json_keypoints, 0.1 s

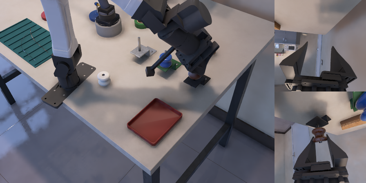R 417 -118 78, 43 55 -71, -78 63 2, 38. L 285 304 112, 81 -6 -58, 14 99 10, 75. Camera 614 -704 636, -40 55 -73, 84 53 -5
{"right": {"points": [365.5, -184.8, 163.2, 439.5, -136.6, 76.9, 394.3, -99.9, 78.3]}, "left": {"points": [187.5, 310.4, 182.0, 291.4, 350.6, 116.8, 278.2, 257.0, 107.3]}}

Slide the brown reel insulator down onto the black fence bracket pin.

{"right": {"points": [365.4, -184.9, 147.7, 435.5, -133.5, 61.5, 398.1, -103.1, 62.7]}}
